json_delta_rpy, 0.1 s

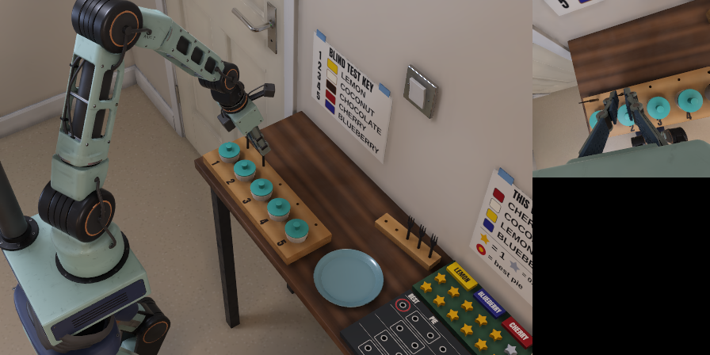R 515 116 930, 35 0 -94, -2 -100 0, 15. Base. Camera -136 -929 2164, 36 57 -74, 83 -56 -2

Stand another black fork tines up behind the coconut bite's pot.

{"arm": {"position": {"x": 0.3, "y": 0.1, "z": -2.1}, "grip": 0.08}}
